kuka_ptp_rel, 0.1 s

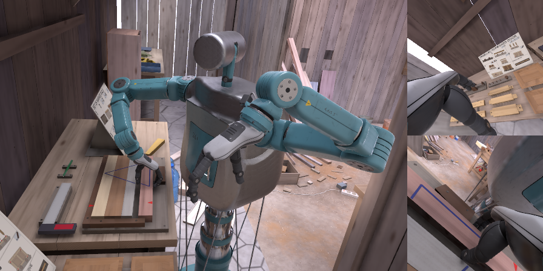R joints 83 50 -113 121 100 -65 -91, 254 -192 48, 10 -4 -99, -90 42 -11, 55, tips 15 12 125, 21 81 125, 4 82 125. L joints 23 104 15 109 101 -82 23, 387 435 445, 0 0 -100, -100 0 0, 96, tips 15 12 123, 21 -106 124, 4 -106 125. Torso joints 373. Base. Camera 726 848 788, -53 -74 -41, -83 54 9

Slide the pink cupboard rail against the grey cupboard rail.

R: PTP_REL {A1 0.94, A2 -0.60, A3 -0.90, A4 3.28, A5 -5.74, A6 -0.44, A7 5.68}
R: GRIP(54.7)
L: PTP_REL {A1 -0.09, A2 0.05, A3 0.02, A4 -0.03, A5 0.02, A6 0.06, A7 -0.01}
